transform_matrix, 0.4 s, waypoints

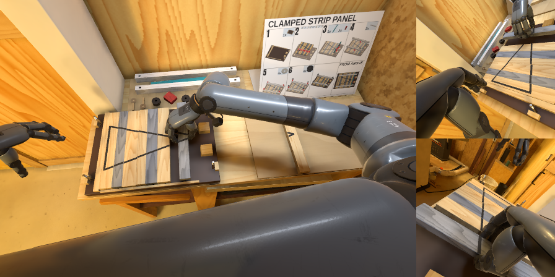R 433 8 73, -14 6 -99, 10 99 5, 29, tips 17 22 123, 25 68 125, 6 68 124, -14 68 121. L 400 378 189, 1 0 -100, -78 62 -1, 96, tips 17 13 122, 29 -106 123, 6 -107 125, -18 -107 121. Base. Head -12 63. Camera 111 -14 675, 44 -9 -89, -21 -98 0
right matrix: -0.985 0.099 -0.140 0.433 0.091 0.994 0.063 0.008 0.146 0.050 -0.988 0.073; gripper: 0.029; thumb: 0.017 0.022 0.123; index: 0.025 0.068 0.125; middle: 0.006 0.068 0.124; ring: -0.014 0.068 0.121
left matrix: -0.620 -0.784 0.011 0.400 -0.784 0.620 0.001 0.378 -0.007 -0.008 -1.000 0.189; gripper: 0.096; thumb: 0.017 0.013 0.122; index: 0.029 -0.106 0.123; middle: 0.006 -0.107 0.125; ring: -0.018 -0.107 0.121
base: 0.000 0.000 0.000
head: -0.209 1.102

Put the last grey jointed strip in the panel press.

right matrix: -0.982 0.100 -0.159 0.435 0.088 0.993 0.081 0.009 0.166 0.066 -0.984 0.053; gripper: 0.015; thumb: 0.017 0.038 0.119; index: 0.025 0.059 0.122; middle: 0.006 0.065 0.123; ring: -0.015 0.067 0.121
left matrix: -0.620 -0.784 0.010 0.400 -0.784 0.620 0.000 0.378 -0.006 -0.008 -1.000 0.188
base: 0.000 0.000 0.001
head: -0.211 1.099
